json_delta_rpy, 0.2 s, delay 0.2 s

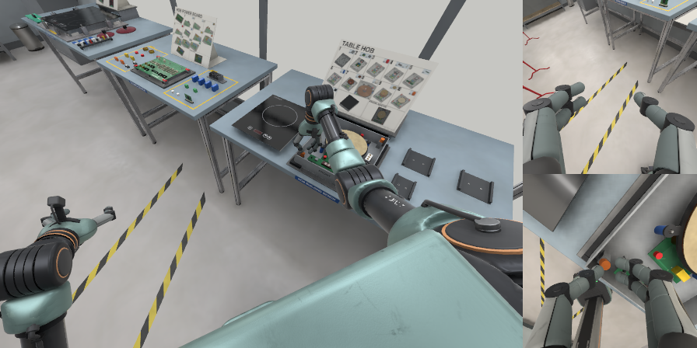R 599 -417 945, 0 0 -100, -25 -97 0, 15, tips 0 -17 145, 12 15 146, -12 15 146. L 510 294 1064, 80 13 -59, -2 -97 -24, 69, tips 0 43 146, 12 -43 147, -12 -43 146. Base. Head -22 52. Camera 123 -29 1537, 57 -23 -79, -37 -93 0

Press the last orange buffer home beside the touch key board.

{"right": {"position": {"x": 0.2, "y": -0.2, "z": -0.3}}}
